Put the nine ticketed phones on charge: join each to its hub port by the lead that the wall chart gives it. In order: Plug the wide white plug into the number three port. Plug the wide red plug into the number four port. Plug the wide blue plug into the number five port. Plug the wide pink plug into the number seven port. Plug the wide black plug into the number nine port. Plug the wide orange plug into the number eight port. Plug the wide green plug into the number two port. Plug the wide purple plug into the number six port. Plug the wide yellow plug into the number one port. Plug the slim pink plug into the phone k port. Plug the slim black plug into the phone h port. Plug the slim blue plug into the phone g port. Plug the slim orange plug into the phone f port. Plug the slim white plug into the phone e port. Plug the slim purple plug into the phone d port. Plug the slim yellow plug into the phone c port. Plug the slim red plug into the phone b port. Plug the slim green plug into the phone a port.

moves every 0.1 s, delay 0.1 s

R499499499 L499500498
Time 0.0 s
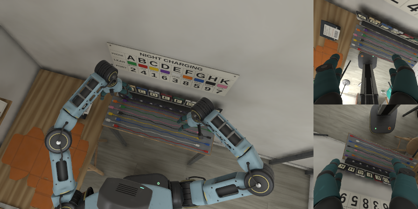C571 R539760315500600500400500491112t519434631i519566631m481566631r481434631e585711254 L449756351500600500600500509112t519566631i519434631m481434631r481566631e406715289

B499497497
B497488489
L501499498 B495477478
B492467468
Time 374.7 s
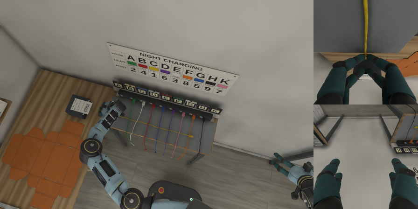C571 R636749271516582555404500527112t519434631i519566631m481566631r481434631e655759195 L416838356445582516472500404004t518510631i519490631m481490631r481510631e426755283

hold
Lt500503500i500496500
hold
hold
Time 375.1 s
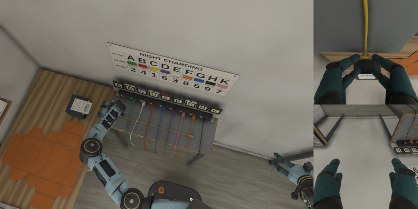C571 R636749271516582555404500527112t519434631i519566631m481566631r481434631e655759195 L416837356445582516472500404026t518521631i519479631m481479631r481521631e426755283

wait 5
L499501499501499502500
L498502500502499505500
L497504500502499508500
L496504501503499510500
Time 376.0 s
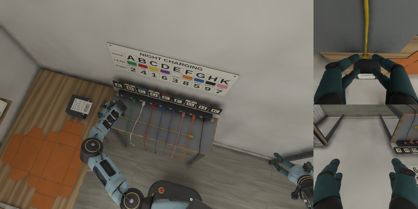C571 R636749271516582555404500527112t519434631i519566631m481566631r481434631e655759195 L415838356443580516473500404027t518521631i519479631m481479631r481522631e426756283

L496505501503499511500
L496505500503499511500e512504510
hold
L499501500502500505500
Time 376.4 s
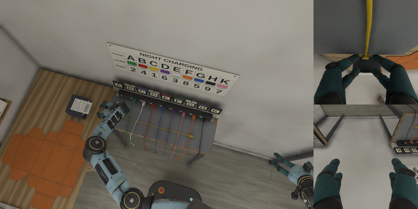C571 R636749271516582555404500527112t519434631i519566631m481566631r481434631e655759195 L414840356434573518474500403027t518521631i519479631m481479631r481522631e429757285

hold
hold
hold
hold
Lt500495500i500505500m500505500r500496500
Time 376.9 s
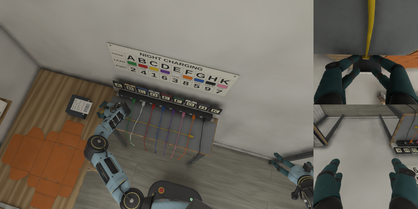C571 R636749271516582555404500527112t519434631i519566631m481566631r481434631e655759195 L414840356431570519474500403027t518521631i519479631m481479631r481522631e431757286

hold
Lt500495500i500505500r500496500
Lt500495500i500505500m500505500r500496500
Lt500495500i500505500m500505500r500496500
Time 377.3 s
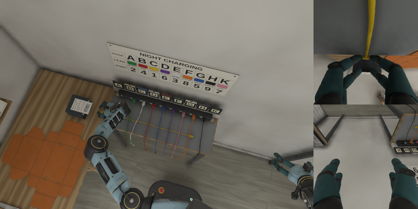C571 R636749271516582555404500527112t519434631i519566631m481566631r481434631e655759195 L414840356431570519474500403017t518517631i519483631m481483631r481518631e431757287

Lt500495500i500505500m500505500r500496500
Lt500500499i500500499m500505500r500496500
Lt500501499i500500499m500505500r500496500
Lm500505500r500496500
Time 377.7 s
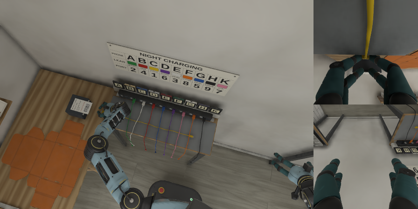C571 R636749271516582555404500527112t519434631i519566631m481566631r481434631e655759195 L414840356432570519474500403014t518514631i519484632m481489631r481514631e431757286

Lm500505500r500496500
Lm500505500r500496500
Lr500496500
Lr500496500
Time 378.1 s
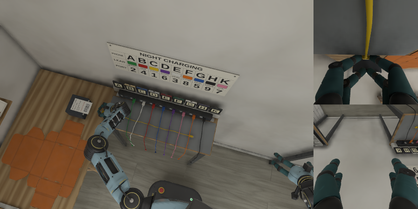C571 R636749271516582555404500527112t519434631i519566631m481566631r481434631e655759195 L414840356432570519474500403015t518515631i519484631m481494631r481509631e431757286

Lt500492497i500513495m500512493r500488494
Lt500483492i500526487m500525484r500476485
Lt500476487i500535478m500534474r500467476
Lt500478488i500533479m500532475r500469477
Li500533479
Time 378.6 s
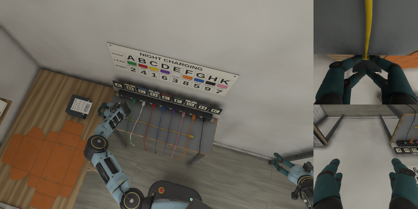C571 R636749271516582555404500527112t519434631i519566631m481566631r481434631e655759195 L414840356432570519474500403010t518513629i519487630m481496630r481506630e431757286

hold
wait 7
L499495499
L498490499
L496481500500501500500
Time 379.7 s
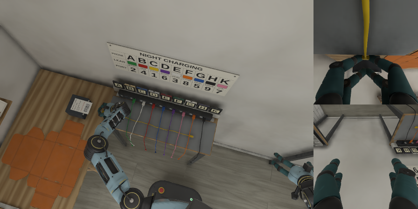C571 R636749271516582555404500527112t519434631i519566631m481566631r481434631e655759195 L414840356432570519474500403010t518512629i519487630m481497630r481506630e430757286

L493472501500503500500
L491461501500506500500
L489451502500511500500
L488444502501515501500
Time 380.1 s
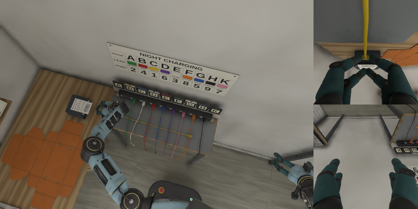C571 R636749271515582555404500527112t519434631i519566631m481566631r481434631e655759195 L412832357432571521471500404010t518512629i519487630m481497630r481506630e426754283

L487441503501519501500
L487439503501522502500
L487439503501524502500
L487438503501525502500
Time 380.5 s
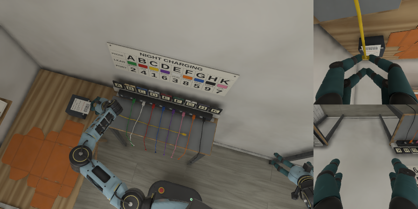C571 R636749271515582555404500527112t519434631i519566631m481566631r481434631e655759195 L408814358437570533454501411009t518512629i519487630m481497630r481506630e417750273

L487438503501525502500
L488437504501525502500
L488436504501525502500
L490434504502526502500
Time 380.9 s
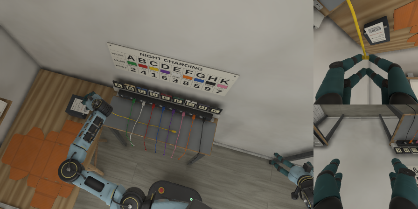C571 R636749271515582555404500527112t519434631i519566631m481566631r481434631e655759195 L405795360448569550432501427009t518512629i519487630m481497630r481506630e410750260

L492433504503526501500
L495432505504526501500t500480490i500534478
L496431505504525501500
L498429505504525501500
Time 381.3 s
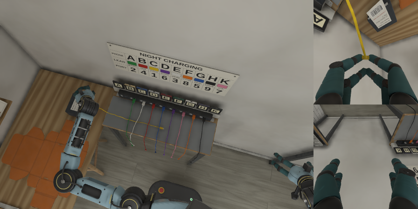C571 R636749271515582555404500527112t519434631i519566631m481566631r481434631e655759195 L402777362461568562416501446009t518512629i519487630m481497630r481506630e408750253

L500429505505525501500
L502429505505525501500
L503429505505525501500
L506429504505526501500
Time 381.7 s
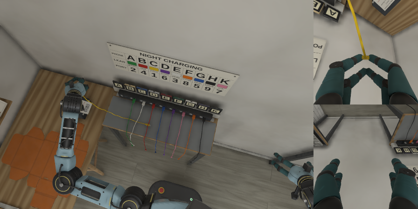C571 R636749271516582555404500527112t519434631i519566631m481566631r481434631e655759195 L402752365482565574403502475009t518512629i519487630m481497630r481506630e408748254

L508429503505526501500e513475523
L511429502505525501500
L514428500505523502500
L517431494503521502500
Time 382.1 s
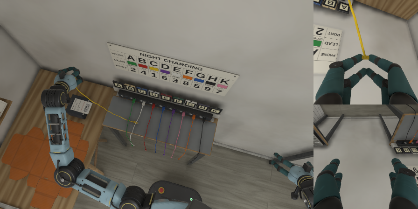C571 R636749271516582555404500527112t519434631i519566631m481566631r481434631e655759195 L405730366504561579400502503009t518512629i519487630m481497630r481506630e411741262

L520435488501517502500
L523443479498513501500
L525452470496508502500
L526465461493504503500
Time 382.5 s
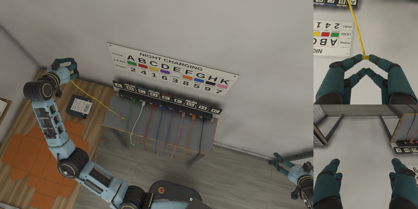C571 R636749271516582555404500527112t519434631i519566631m481566631r481434631e655759195 L410711365518560578402501522009t518512629i519487630m481497630r481506630e418729269

L526476454490502503500
L525486449488501503500
L525495447486500504500e494497489
L524504449486500504500
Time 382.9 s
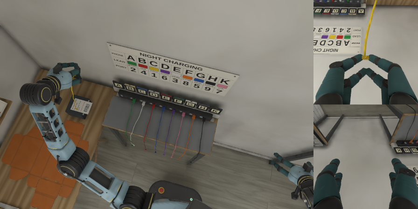C571 R636749271516582555404500527112t519434631i519566631m481566631r481434631e655759194 L419700351520567571404500528009t518512629i519487630m481497630r481506630e419724268

L523513453486500504500
L522525462487500503500
L521538470488500503500
L519552481490500502500
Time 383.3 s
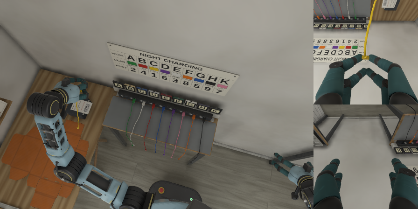C571 R636749271516582555404500527112t519434631i519566631m481566631r481434631e655759195 L426701337518576563404500528009t518512629i519487630m481497630r481506630e416726264

L517563489491500502500
L513570495492500501500
L511574498492500501500
L508576501494500501500
